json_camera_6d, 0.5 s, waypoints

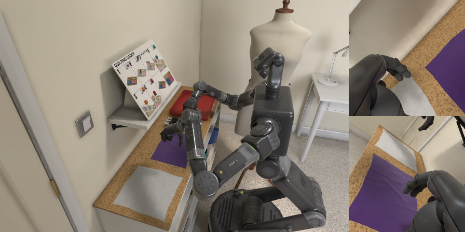R 104 14 1499, -12 94 32, -51 22 -83, 71, tips 15 3 124, 24 87 126, 6 91 125, -10 40 66, -21 39 60. L -7 133 1186, -1 84 54, 85 29 -44, 71, tips 15 -3 124, 24 -87 126, 6 -91 125, -10 -40 66, -22 -39 59. Base. Camera 961, -3 -84 -55
{"right": {"position": [0.104, 0.014, 1.499], "rotation": [0.853, 0.264, -0.451, -0.508, 0.219, -0.833], "gripper": 0.071, "thumb": [0.015, 0.003, 0.124], "index": [0.024, 0.087, 0.126], "middle": [0.006, 0.091, 0.125], "ring": [-0.010, 0.040, 0.066], "little": [-0.021, 0.039, 0.060]}, "left": {"position": [-0.007, 0.133, 1.186], "rotation": [0.527, -0.457, 0.717, 0.850, 0.290, -0.439], "gripper": 0.071, "thumb": [0.015, -0.003, 0.124], "index": [0.024, -0.087, 0.126], "middle": [0.006, -0.091, 0.125], "ring": [-0.010, -0.040, 0.066], "little": [-0.022, -0.039, 0.059]}, "base": [0.000, 0.000, 0.000]}

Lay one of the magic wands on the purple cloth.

{"right": {"position": [0.090, -0.009, 1.565], "rotation": [0.903, 0.213, -0.373, -0.413, 0.194, -0.890], "gripper": 0.031, "thumb": [0.015, 0.024, 0.124], "index": [0.024, 0.068, 0.126], "middle": [0.006, 0.068, 0.125], "ring": [-0.010, 0.041, 0.066], "little": [-0.021, 0.039, 0.060]}, "left": {"position": [-0.002, 0.176, 1.177], "rotation": [0.799, -0.284, 0.530, 0.597, 0.484, -0.640], "gripper": 0.050, "thumb": [0.015, -0.013, 0.124], "index": [0.024, -0.077, 0.126], "middle": [0.007, -0.080, 0.125], "ring": [-0.010, -0.040, 0.066], "little": [-0.021, -0.039, 0.059]}, "base": [0.000, 0.000, 0.000]}
